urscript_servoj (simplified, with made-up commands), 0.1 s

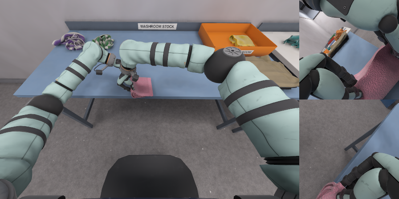R joints 101 20 -79 73 119 -80 5, 496 101 864, 0 -33 -94, 0 94 -33, 4, tips 10 25 105, 18 40 105, 4 42 105. L joints 64 39 -32 71 131 -87 -38, 591 100 866, 0 -33 -94, 0 94 -33, 4, tips 14 -28 105, 18 -45 106, 5 -44 105. Torso joints 174. Base. Head 0 46. Camera 184 1 1274, 52 0 -85, 0 -100 0
right: servoj([1.7714, 0.3435, -1.3771, 1.2731, 2.0743, -1.3883, 0.0946])
right: rq_move(243)
right: set_thumb([0.010, 0.025, 0.105])
right: set_index([0.018, 0.040, 0.105])
right: set_middle([0.004, 0.042, 0.105])
left: servoj([1.1154, 0.6890, -0.5620, 1.2308, 2.2925, -1.5261, -0.6700])
left: rq_move(243)
left: set_thumb([0.014, -0.028, 0.105])
left: set_index([0.018, -0.045, 0.106])
left: set_middle([0.005, -0.044, 0.105])
set_torso([0.174])
set_base([0.000, 0.000, 0.0000])
set_head([-0.0009, 0.8009])

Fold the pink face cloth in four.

right: servoj([1.7833, 0.2753, -1.3944, 1.1939, 2.0765, -1.4109, 0.0953])
right: rq_move(255)
right: set_thumb([0.018, 0.069, 0.081])
right: set_index([0.014, 0.015, 0.088])
right: set_middle([0.004, 0.028, 0.097])
left: servoj([1.0755, 0.6902, -0.5299, 1.2077, 2.3283, -1.5377, -0.7271])
left: rq_move(254)
left: set_thumb([0.018, -0.069, 0.081])
left: set_index([0.015, -0.016, 0.090])
left: set_middle([0.004, -0.030, 0.098])
set_base([0.000, 0.000, 0.0001])
